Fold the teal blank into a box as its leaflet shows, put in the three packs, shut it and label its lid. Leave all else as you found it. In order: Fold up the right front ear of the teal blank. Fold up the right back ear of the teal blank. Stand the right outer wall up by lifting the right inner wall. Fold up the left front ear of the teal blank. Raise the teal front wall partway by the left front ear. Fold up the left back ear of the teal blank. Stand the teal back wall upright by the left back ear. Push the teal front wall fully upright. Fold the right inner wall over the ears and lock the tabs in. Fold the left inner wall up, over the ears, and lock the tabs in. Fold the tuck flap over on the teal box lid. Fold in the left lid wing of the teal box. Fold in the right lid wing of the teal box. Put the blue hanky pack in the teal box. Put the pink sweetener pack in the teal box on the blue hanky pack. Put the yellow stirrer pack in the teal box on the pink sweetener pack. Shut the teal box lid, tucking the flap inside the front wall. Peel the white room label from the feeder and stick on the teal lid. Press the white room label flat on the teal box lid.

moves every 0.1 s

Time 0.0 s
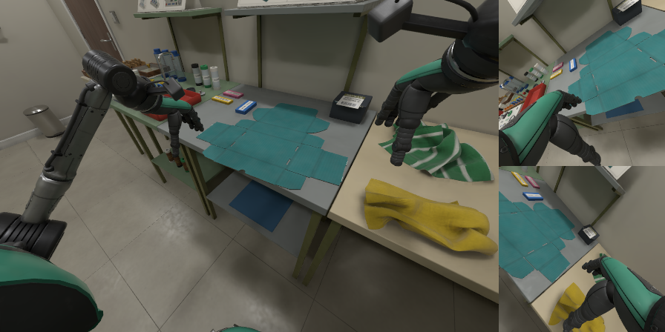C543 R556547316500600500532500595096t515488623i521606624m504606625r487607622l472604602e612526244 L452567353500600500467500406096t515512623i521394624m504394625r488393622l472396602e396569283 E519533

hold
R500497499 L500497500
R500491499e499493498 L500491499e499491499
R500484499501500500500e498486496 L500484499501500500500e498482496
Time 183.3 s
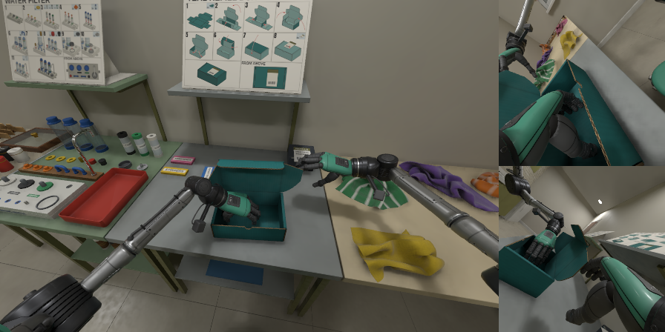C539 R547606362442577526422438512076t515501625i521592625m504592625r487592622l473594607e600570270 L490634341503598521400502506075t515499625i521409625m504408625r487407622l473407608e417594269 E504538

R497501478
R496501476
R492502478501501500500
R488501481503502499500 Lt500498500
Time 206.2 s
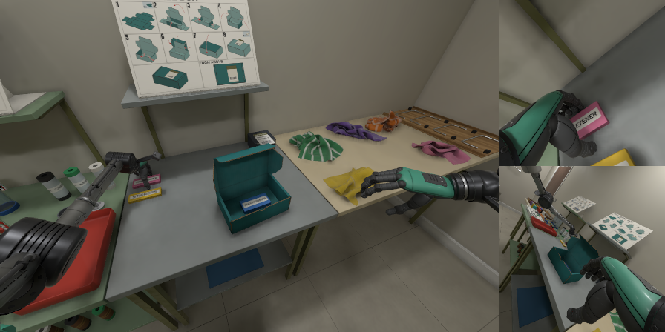C539 R582593326456588518418453532070t515504624i521589625m504589625r487590622l473592608e625545232 L387635392499600502536502407068t515495624i521412626m504411626r487411621l473411609e410574286 E504538

L499502500t500497500i500502500m500503500r501503500l500501500
L499500500t500495500i500504500m500505500r501506500l500503500
Li500504500m500505500l500502500
Lt500495500i500504500m500505500r500505500l499499499
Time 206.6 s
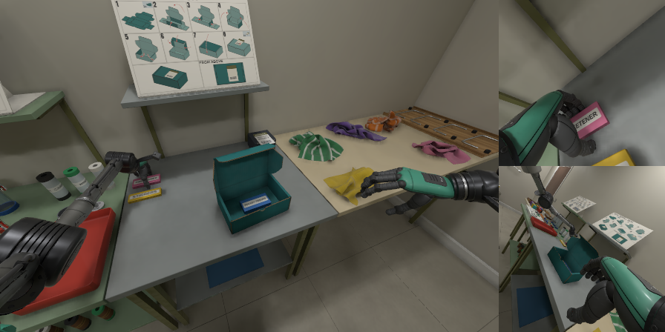C539 R582593326456588518418453532070t515504624i521589625m504589625r487590622l473592608e625545232 L387635392499600502536502407061t515492624i521416626m504416626r488417621l474417611e410574286 E504538

Lt500495500i500505500m500505500r500505500
Lt500495500i500505500m500505500r500505500l499497498
L500500500t500495500i500505500m500506500r500505500l499492498
Lt500495500i500505500m500506500r500505500
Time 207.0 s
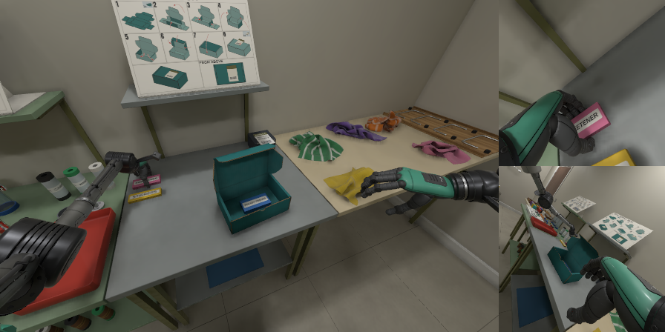C539 R582593326456588518418453532070t515504624i521589625m504589625r487590622l473592608e625545232 L387635392499600502536502407050t515487624i521422626m504423626r488423621l473414610e410574286 E504538

Lt500495500i500505500m500506500r500505500
Lt501500500i500505500m500501500r500505500
Lt500499500i500501500m500501499r500505500
Lt500494500i500502500m500502499r499500500
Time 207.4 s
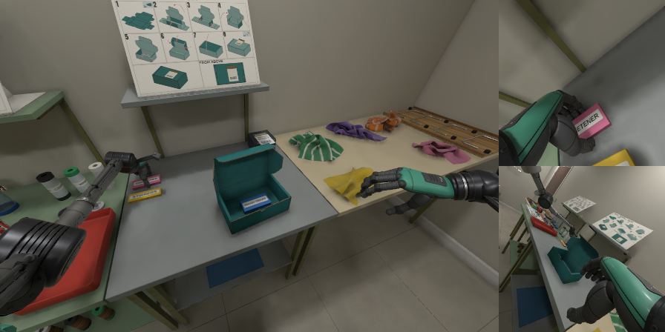C539 R582593326456588518418453532070t515504624i521589625m504589625r487590622l473592608e625545232 L387635392499600502536502407048t515488624i521425626m504425626r488427622l472409609e410574286 E504538

Lt500489499i500503499m500503499r499500500
Lt500486498i500505499m500504499
L500498500r501501500
L501485499i500507499m500505499r501502500
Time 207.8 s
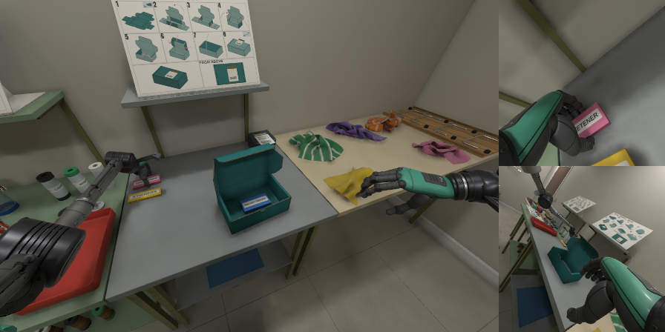C539 R582593326456588518418453532070t515504624i521589625m504589625r487590622l473592608e626545232 L387634392499600502536502407045t516485624i521425625m504425625r487426622l472409609e410574286 E504538

L506472496
L521471488502500501500t499488499
L536478478504500502500i500506499e483519469
L545483473505500502500e485519467
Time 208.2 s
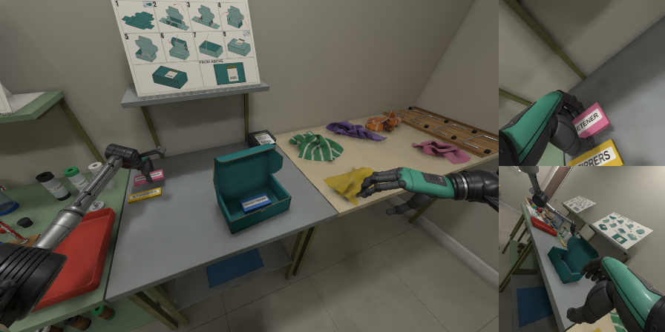C539 R582593326456588518418453532070t515504624i521589625m504589625r487590622l473592608e626545232 L398623386497600507536507407045t515486624i521426625m504426625r488426622l472409609e404579277 E504538

L548486472505500501500
L549487472505500501500
L548488471504500501500
L546489468504499501500
